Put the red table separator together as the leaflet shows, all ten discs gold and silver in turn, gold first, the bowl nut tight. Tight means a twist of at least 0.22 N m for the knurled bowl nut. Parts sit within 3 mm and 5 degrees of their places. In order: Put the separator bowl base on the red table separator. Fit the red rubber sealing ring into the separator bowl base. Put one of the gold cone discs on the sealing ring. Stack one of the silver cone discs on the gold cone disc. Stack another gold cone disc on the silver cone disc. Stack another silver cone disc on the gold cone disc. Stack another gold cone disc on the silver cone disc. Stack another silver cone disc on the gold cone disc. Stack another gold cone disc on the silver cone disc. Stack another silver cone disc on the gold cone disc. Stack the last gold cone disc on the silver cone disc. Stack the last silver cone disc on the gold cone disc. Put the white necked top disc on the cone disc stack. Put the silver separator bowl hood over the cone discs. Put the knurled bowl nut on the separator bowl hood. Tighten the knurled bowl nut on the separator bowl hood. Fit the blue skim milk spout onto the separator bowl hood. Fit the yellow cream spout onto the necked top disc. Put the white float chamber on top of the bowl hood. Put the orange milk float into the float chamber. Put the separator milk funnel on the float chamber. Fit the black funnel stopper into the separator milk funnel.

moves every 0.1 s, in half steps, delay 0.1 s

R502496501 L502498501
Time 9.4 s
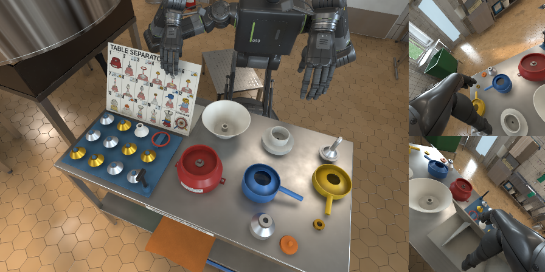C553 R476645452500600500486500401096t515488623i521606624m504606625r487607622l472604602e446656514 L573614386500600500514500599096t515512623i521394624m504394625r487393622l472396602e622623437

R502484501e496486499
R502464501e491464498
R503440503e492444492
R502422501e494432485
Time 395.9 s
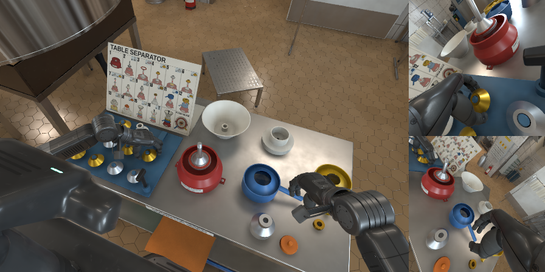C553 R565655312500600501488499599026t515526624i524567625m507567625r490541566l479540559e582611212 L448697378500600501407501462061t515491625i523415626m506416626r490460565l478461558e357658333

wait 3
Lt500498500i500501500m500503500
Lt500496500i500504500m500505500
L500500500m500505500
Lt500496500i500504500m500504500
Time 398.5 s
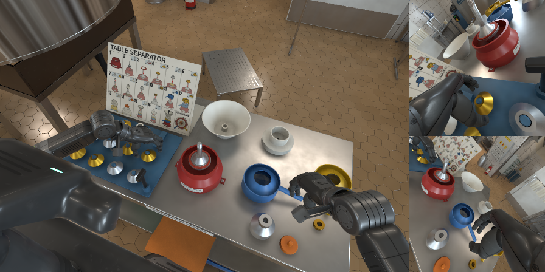C553 R565655312500600501488499599026t515526624i524567625m507567625r490541566l479540559e582611212 L448692378500600501407501462069t515495625i523411626m506412626r490460566l479461560e357657334

L498472501
hold
hold
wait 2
L500512500
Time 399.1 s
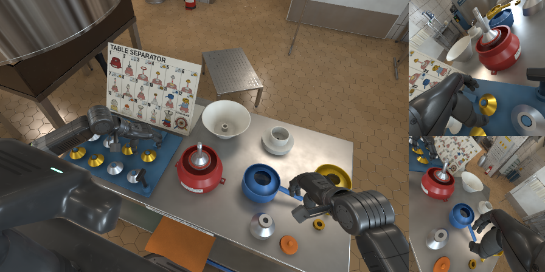C553 R565655312500600501488499599026t515526624i524567625m507567625r490541566l479540559e582611212 L448687378500600501407501462069t515495625i523411626m506412626r490460566l479461560e357655336

L500526500
L498534501498500501500
L498534501
L500532500
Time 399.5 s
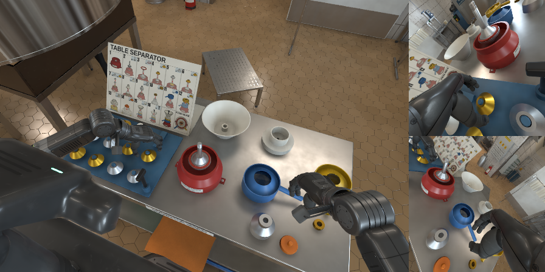C553 R565655312500600501488499599026t515526624i524567625m507567625r490541566l479540559e582611212 L448692378500600500407500462069t515495625i523411626m506412626r490460566l479461560e357657335

L499526498500502500500
L497514499
hold
hold
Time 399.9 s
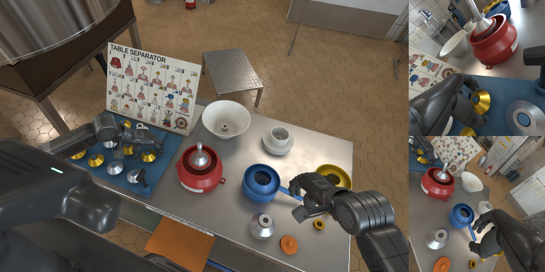C553 R565655312500600501488499599026t515526624i524567625m507567625r490541566l479540559e582611212 L448697377500600500407500463069t515495625i523411626m506412626r490460566l479461560e357658334

Lt500498500i500501500m500503500
L501498502t500496500i500503500m500505500
Li500504500m500505500
Lt500497500m500504500
Lt500497500i500504500
Lt500497500
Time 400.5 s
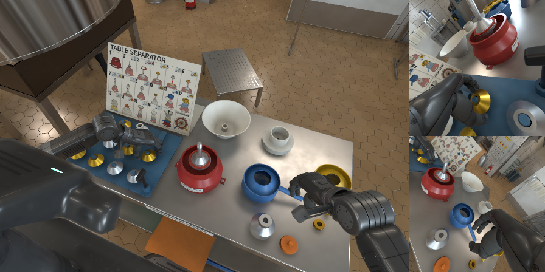C553 R565655312500600501488499599026t515526624i524567625m507567625r490541566l479540559e582611212 L448697378500600500407500463061t515492625i523414626m506417626r490460566l479461560e358658334

Lt499500500i500499500
Lt500498500i501500500m500502500r500500499l500500499
Lt500499500i500502500m500500499r499500500l501500500
Lt500498500i500501500m500501500l501500500
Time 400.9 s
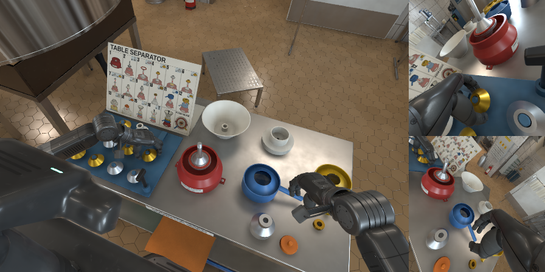C553 R565655312500600501488499599026t515526624i524567625m507567625r490541566l479540559e582611212 L448697378500600500407500463057t515490625i524416626m506419626r490460566l479461559e358658334

Lt500498500i500501500m500501500r500500499l500500499
Lt500499500m500501500r501500500l499500500
Lt500498500i500502500r500500499l500500499
Lt500499500i500501500m500499500r500500501l500500501
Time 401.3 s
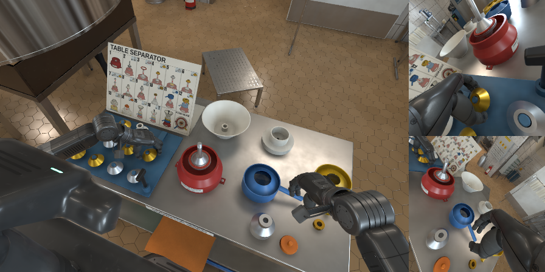C553 R565655312500600501488499599026t515526624i524567625m507567625r490541566l479540559e582611212 L448697378500600500407500463054t515488625i524418626m506420625r490460565l478461559e358658334

hold
hold
Lt500506500i500494500m500494500
Lt500508500i500492500m500492500
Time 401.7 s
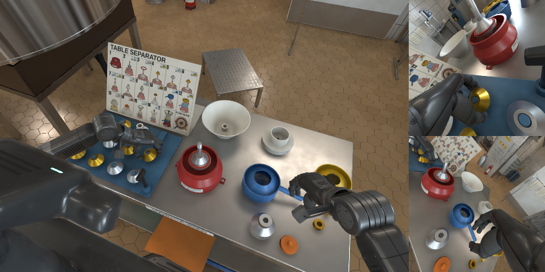C553 R565655312500600501488499599026t515526624i524567625m507567625r490541566l479540559e582611212 L448697378500600500407500463053t515487625i524419626m506419625r490460566l478461560e358658334

hold
hold
hold
hold
L500478500
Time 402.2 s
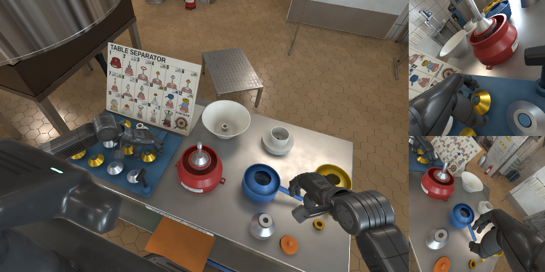C553 R565655312500600501488499599026t515526624i524567625m507567625r490541566l479540559e582611212 L448697378500600500407500463069t515495625i524411626m506411625r490460566l478461560e358658334

L500456500
L498450501
L497460499
L497474499
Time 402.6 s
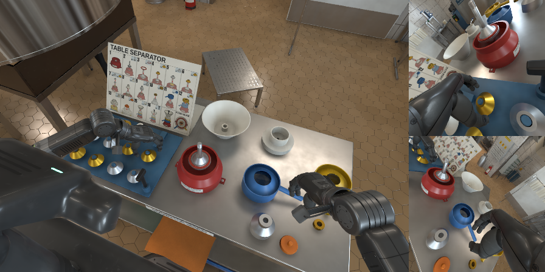C553 R565655312500600501488499599026t515526624i524567625m507567625r490541566l479540559e582611212 L448690378500600500407500463069t515495625i524411626m506411625r490460566l478461560e357656336

hold
hold
hold
L500512500
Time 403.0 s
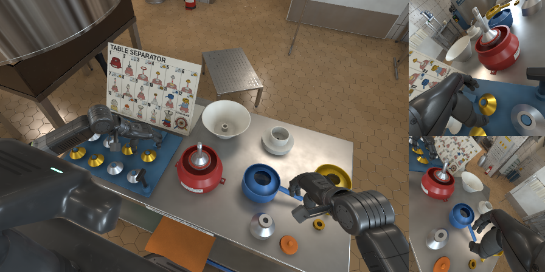C553 R565655312500600501488499599026t515526624i524567625m507567625r490541566l479540559e582611212 L448687378500600500407500463069t515495625i524411626m506411625r490460566l478461560e357655336

L500524500
L500534500
L498536501
L500532500
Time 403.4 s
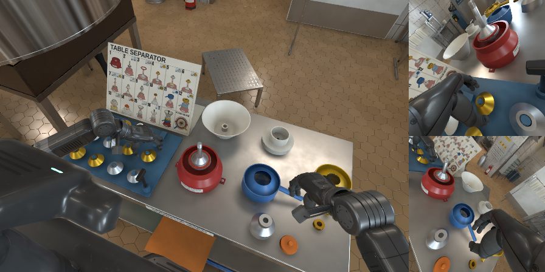C553 R565655312500600501488499599026t515526624i524567625m507567625r490541566l479540559e582611212 L448693378500600500407500463069t515495625i524411626m506411625r490460566l478461560e357656335

L500524500
L499514498
hold
hold
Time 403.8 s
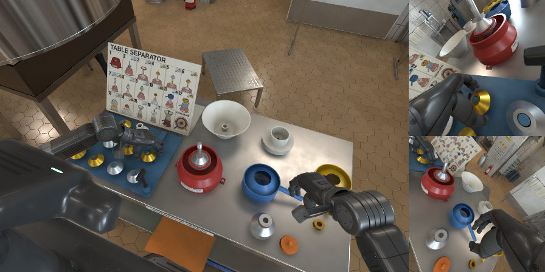C553 R565655312500600501488499599026t515526624i524567625m507567625r490541566l479540559e582611212 L448697377500600500407500463069t515495625i524411626m506411625r490460566l478461560e358658334

L498498501
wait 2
Lt500496500i500503500m500505500
L499498503
Li500504500m500505500
Lt500497500i500504500m500504500
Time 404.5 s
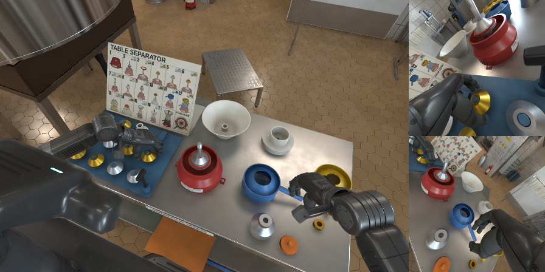C553 R565655312500600501488499599026t515526624i524567625m507567625r490541566l479540559e582611212 L448697378500600500407500463063t515493625i524413626m506415625r490460566l478461560e358658334

Lt500497500i500504500
Lt500497500m500501500
Lt500499500i500500499m500501500
Lt500498500i500501500m500501500r500500498l501500499
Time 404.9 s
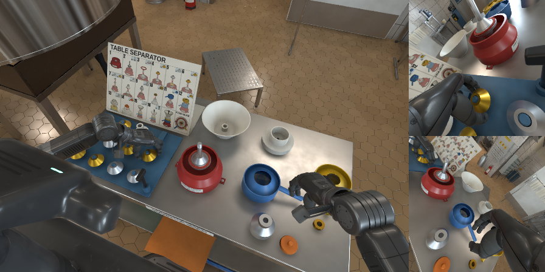C553 R565655312500600501488499599026t515526624i524567625m507567625r490541566l479540559e582611212 L448697378500600500407500463057t515490625i524418626m506419625r490460566l478461560e358658334

Lt499500500r499500500l501500500
Lt500498499i500502500r500500499l501500499
Lt500499500i500501500m500499500r500500501l500500501
Lt500499500
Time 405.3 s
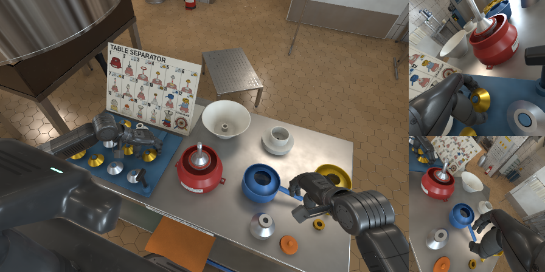C553 R565655312500600501488499599026t515526624i524567625m507567625r490541566l479540559e582611212 L448697378500600500407500463054t515489625i524419626m506419626r490460565l479461559e358658334

Li500499500
hold
hold
Lt500505500i500494500m500494500
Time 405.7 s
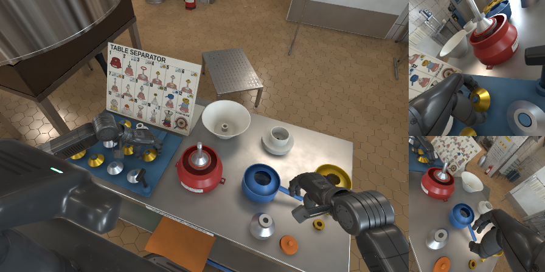C553 R565655312500600501488499599026t515526624i524567625m507567625r490541566l479540559e582611212 L448697378500600500407500463054t515488625i524419625m506419625r490460566l479461560e358658334

Lt500507500i500493500m500493500
Lm500494500
hold
hold
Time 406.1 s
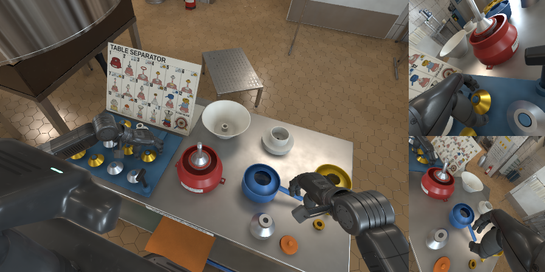C553 R565655312500600501488499599026t515526624i524567625m507567625r490541566l479540559e582611212 L448697378500600500407500463068t515495625i524412625m506411626r490460566l479461560e358658334

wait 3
L499478498
L499458498
L500450500
L500458500
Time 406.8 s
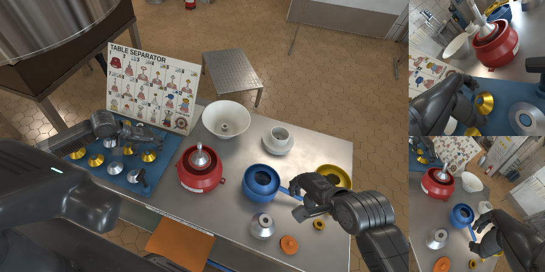C553 R565655312500600501488499599026t515526624i524567625m507567625r490541566l479540559e582611212 L448692378500600500407500463068t515495625i524412625m506411626r490460566l479461560e357657335

L498474501
hold
hold
hold
L500512500
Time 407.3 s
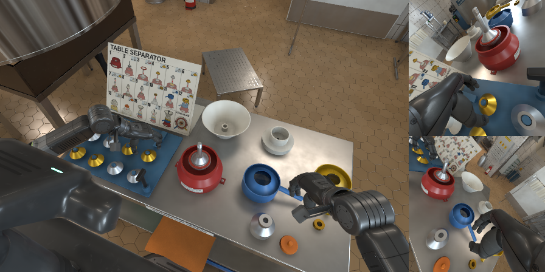C553 R565655312500600501488499599026t515526624i524567625m507567625r490541566l479540559e582611212 L448687378500600500407500463068t515495625i524412625m506411626r490460566l479461560e357655336

L500526500
L499534498
L498536501502498499500
L500532500
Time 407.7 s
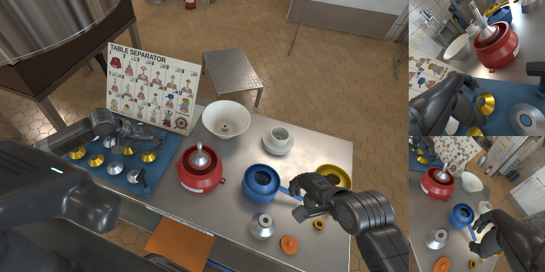C553 R565655312500600501488499599026t515526624i524567625m507567625r490541566l479540559e582611212 L448692378500600500407500463068t515495625i524412625m506411626r490460566l479461560e357656335

L499524498
L499512498
L498504501
hold
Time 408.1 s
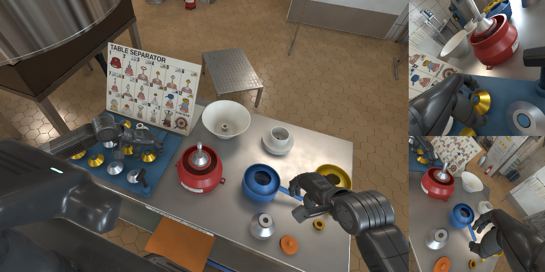C553 R565655312500600501488499599026t515526624i524567625m507567625r490541566l479540559e582611212 L448697377500600500407500462068t515495625i524412625m506411626r490460566l479461560e357658334

hold
Lt500497500i500502500m500503500
Lt500495500i500505500m500505500
Lt500495500m500505500
Lt500496500i500505500m500505500
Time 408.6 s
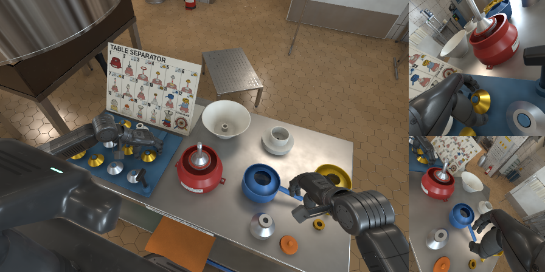C553 R565655312500600501488499599026t515526624i524567625m507567625r490541566l479540559e582611212 L448697378500600501407500462061t515492625i524415625m506415626r490460566l479461560e357658333

Li500501500m500502500r500500499l500500499
Lt500497500i500501500r500500498l500500498
Lt500499500i500501500m500501500r500500501l501500500
Lt500498500i500502500m500502500r500500501l501500500
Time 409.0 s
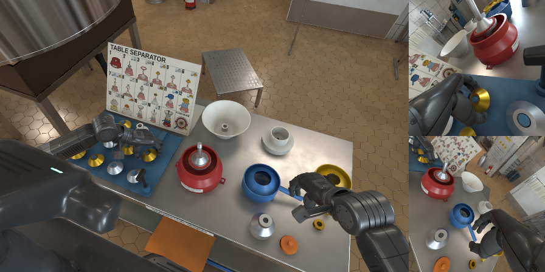C553 R565655312500600501488499599026t515526624i524567625m507567625r490541566l479540559e582611212 L448697378500600501407500462056t515489625i524418625m506418626r490460565l478461559e357658333

Lt500499500i500501500m500501500l500500501
hold
hold
Lt500506500i500494500m500494500
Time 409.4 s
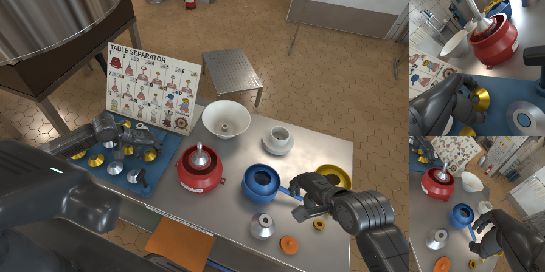C553 R565655312500600501488499599026t515526624i524567625m507567625r490541566l479540559e582611212 L448697378500600501407500462053t515487625i524419625m506419626r490460566l478461560e357658333

Lt500508500i500492500m500492500
hold
hold
hold
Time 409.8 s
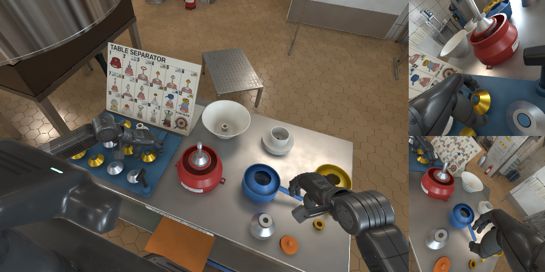C553 R565655312500600501488499599026t515526624i524567625m507567625r490541566l479540559e582611212 L448697378500600501407500462069t515495625i524411625m506411626r490460566l478461560e357658333

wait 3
L500478500
L500458500
L500450500
L499456498
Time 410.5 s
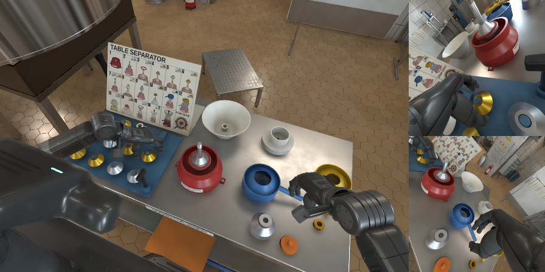C553 R565655312500600501488499599026t515526624i524567625m507567625r490541566l479540559e582611212 L448694378500600501407500462069t515495625i524411625m506411626r490460566l478461560e357657335

L498474501
L498490501
hold
hold
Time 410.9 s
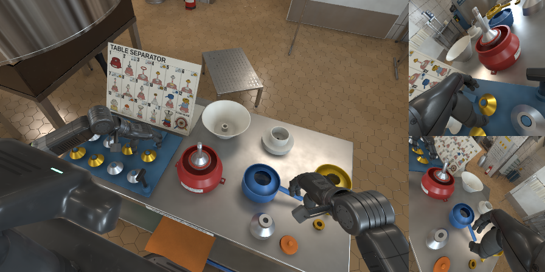C553 R565655312500600501488499599026t515526624i524567625m507567625r490541566l479540559e582611212 L448687377500600501407500462069t515495625i524411625m506411626r490460566l478461560e357655336

L498512501
L498526501
L500534500
L500534500
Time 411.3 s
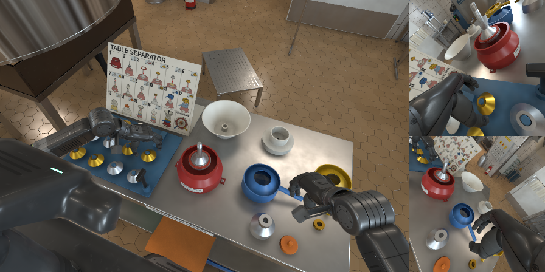C553 R565655312500600501488499599026t515526624i524567625m507567625r490541566l479540559e582611212 L448691378500600500407500462069t515495625i524411625m506411626r490460566l478461560e357656335

L500530500498502501500
L499524498
L498514501
hold
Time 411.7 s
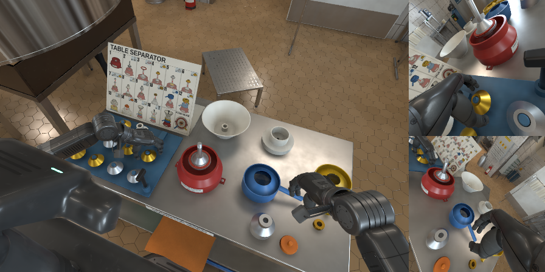C553 R565655312500600501488499599026t515526624i524567625m507567625r490541566l479540559e582611212 L448696377500600500407499463069t515495625i524411625m506411626r490460566l478461560e358658334

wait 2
L500498500t500495500i500505500m500505500
L502498499
Li500505500m500505500
Lt500496500i500504500m500504500
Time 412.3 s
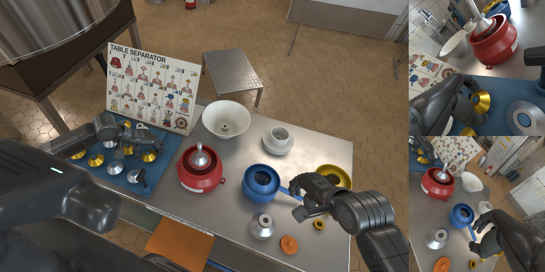C553 R565655312500600501488499599026t515526624i524567625m507567625r490541566l479540559e582611212 L448697378500600500407499463061t515491625i524416625m506416626r490460566l478461560e358658334

Lt500498500i500501500m500502500r500500499l501500499
Lt500497500i500501500r500500498l501500498
Lt499500500m500501500r500500501l501500500
Lt500498500i500502500m500502500r500500499l500499500
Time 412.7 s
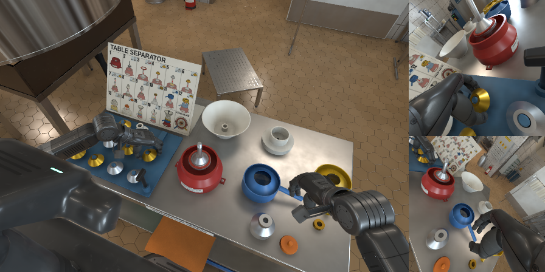C553 R565655312500600501488499599026t515526624i524567625m507567625r490541566l479540559e582611212 L448697377500600500407499463055t515489625i524418625m506418626r490460565l479461558e358658334

Lt500499500i500501500m500500499r500500501l500500501
hold
Lm500499500
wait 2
Lt500506500i500494500m500494500
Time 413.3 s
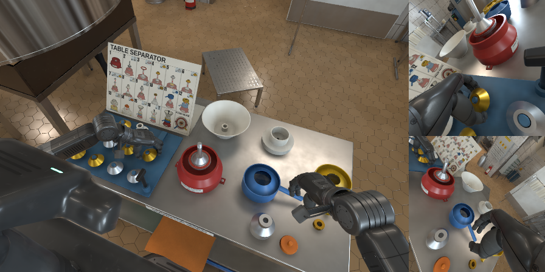C553 R565655312500600501488499599026t515526624i524567625m507567625r490541566l479540559e582611212 L448697378500600500407499463054t515488625i524419625m506418625r490460566l479461560e358658334

Lt500507500i500492500m500493500
hold
hold
hold
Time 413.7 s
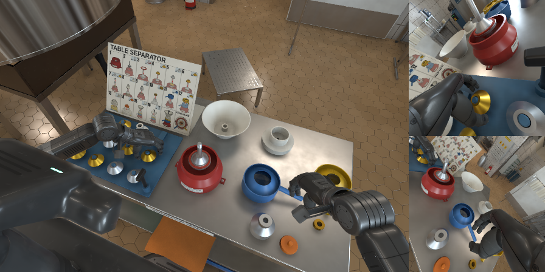C553 R565655312500600501488499599026t515526624i524567625m507567625r490541566l479540559e582611212 L448697378500600500407499463067t515494625i524412626m506412625r490460566l479461560e358658334

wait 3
L498478501
L498456501
L498450501
L497460499499500498500
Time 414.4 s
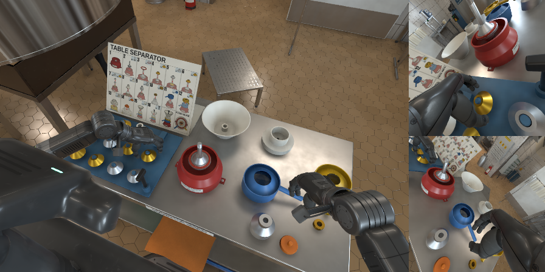C553 R565655312500600501488499599026t515526624i524567625m507567625r490541566l479540559e582611212 L448693378500600500407500463068t515495625i524411625m506412625r490460566l479461560e358657335

L498474501
hold
hold
hold
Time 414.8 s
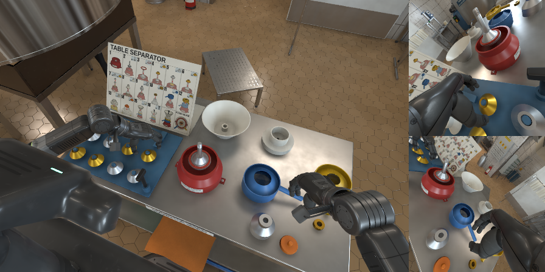C553 R565655312500600501488499599026t515526624i524567625m507567625r490541566l479540559e582611212 L448687378500600500407500463068t515495625i524411625m506412625r490460566l479461560e357655336

hold
L499512498
L499526498
L497534499
L498534501501500502500
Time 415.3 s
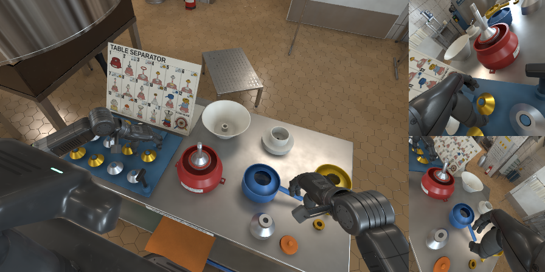C553 R565655312500600501488499599026t515526624i524567625m507567625r490541566l479540559e582611212 L448691377500600499407500463068t515495625i524411625m506412625r490460566l479461560e357656336

L500532500
L500526500
hold
L500502500
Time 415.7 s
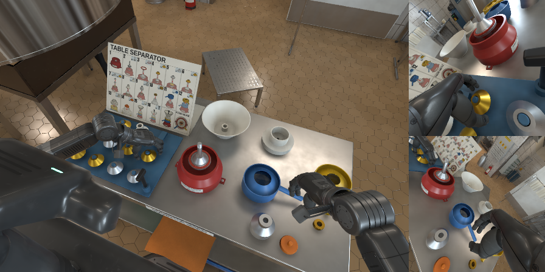C553 R565655312500600501488499599026t515526624i524567625m507567625r490541566l479540559e582611212 L448697377499600500407499463068t515495625i524411625m506412625r490460566l479461560e358658334

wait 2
Lt500498500i500502500m500503500
Lt500496500i500504500m500505500
Lt500496500i500505500m500505500
Lt500496500i500505500m500504500
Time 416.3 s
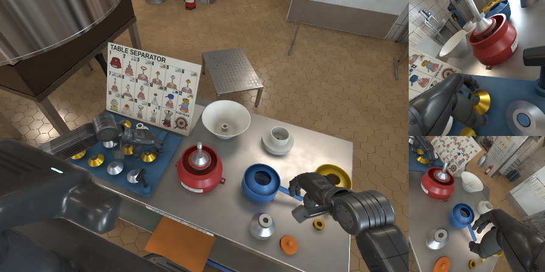C553 R565655312500600501488499599026t515526624i524567625m507567625r490541566l479540559e582611212 L448697377499600500407499463066t515494625i524412625m506413625r490460566l479461560e358658334

Lt500496500i500504500
Lt500498500i500501500r500500499
Lt500498500i500501500m500502500r500499498l500500498
Lt500499500m500501500r500499500l500499500
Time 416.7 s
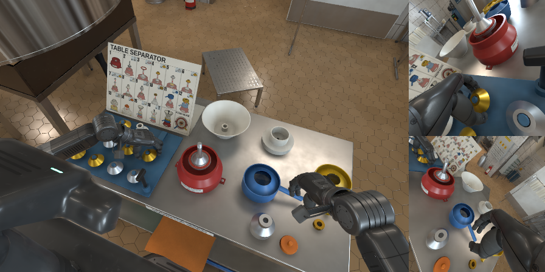C553 R565655312500600501488499599026t515526624i524567625m507567625r490541566l479540559e582611212 L448697377499600500407499463056t515489625i523418625m506418625r490460566l479461560e358658334

Lt500498500i500502500m500501500r500500499l500500499
Lt500499500i500501500m501500500r500500501l500500501
hold
Li500499500
